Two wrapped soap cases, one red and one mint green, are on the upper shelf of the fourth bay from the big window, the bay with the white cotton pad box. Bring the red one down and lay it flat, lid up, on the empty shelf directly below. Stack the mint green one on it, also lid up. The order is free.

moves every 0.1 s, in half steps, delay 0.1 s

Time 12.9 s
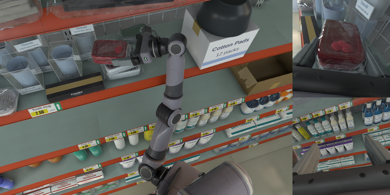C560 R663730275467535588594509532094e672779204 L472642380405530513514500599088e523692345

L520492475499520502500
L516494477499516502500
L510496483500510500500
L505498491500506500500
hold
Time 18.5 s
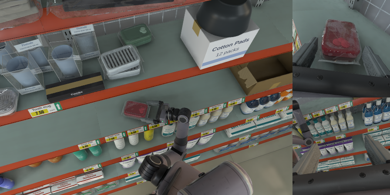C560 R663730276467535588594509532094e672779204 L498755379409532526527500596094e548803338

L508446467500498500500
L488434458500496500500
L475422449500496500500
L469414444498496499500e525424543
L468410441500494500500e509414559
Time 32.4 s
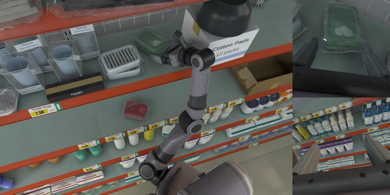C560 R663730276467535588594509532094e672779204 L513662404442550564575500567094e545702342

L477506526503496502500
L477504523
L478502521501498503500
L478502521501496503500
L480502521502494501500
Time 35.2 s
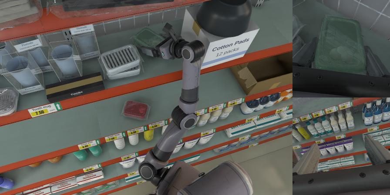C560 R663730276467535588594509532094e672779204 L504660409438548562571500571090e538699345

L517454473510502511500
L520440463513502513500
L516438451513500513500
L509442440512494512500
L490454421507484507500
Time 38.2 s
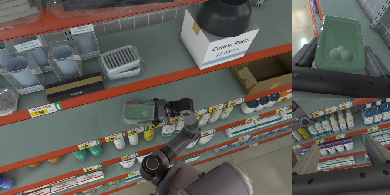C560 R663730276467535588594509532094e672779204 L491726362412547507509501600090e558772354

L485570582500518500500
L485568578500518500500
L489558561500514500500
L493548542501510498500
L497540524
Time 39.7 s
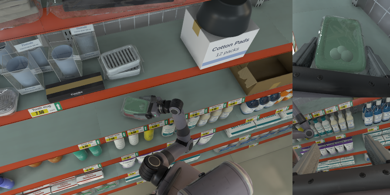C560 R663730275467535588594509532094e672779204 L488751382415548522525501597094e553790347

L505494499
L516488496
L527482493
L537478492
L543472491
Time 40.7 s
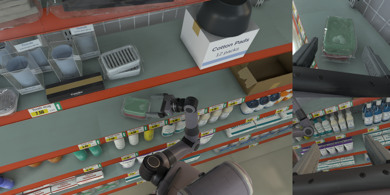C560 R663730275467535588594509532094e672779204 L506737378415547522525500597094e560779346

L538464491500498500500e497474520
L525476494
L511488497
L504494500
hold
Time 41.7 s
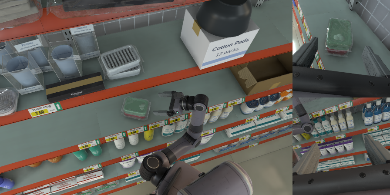C560 R663730276467535588594509532094e672779204 L512731377415547521524500597094e561775349

hold
hold
hold
hold
hold
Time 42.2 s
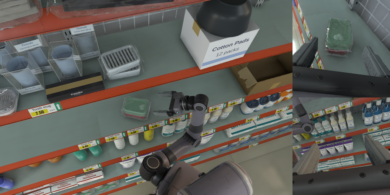C560 R663730275467535588594509532094e672779204 L512731377415547521524500597094e561775349

done
